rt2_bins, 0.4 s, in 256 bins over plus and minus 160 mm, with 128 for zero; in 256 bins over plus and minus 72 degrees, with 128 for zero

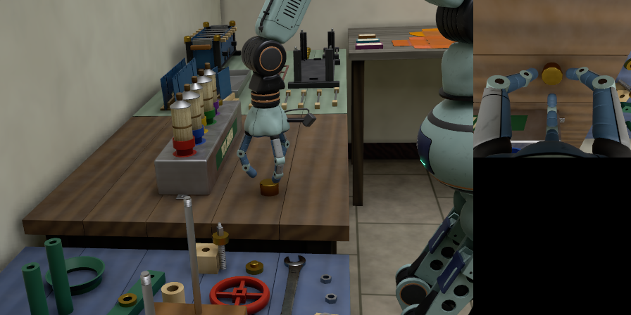R 415 208 851, 0 0 -100, 50 87 0, 52, tips 0 -34 147, 29 17 146, -30 17 147. Base. Camera 252 1434 1352, 17 -92 -35, -98 -16 -6

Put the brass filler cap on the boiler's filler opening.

0 128 128 108 128 128 128 161 128 128 128 128 128 128 128 128 128 128 128 128
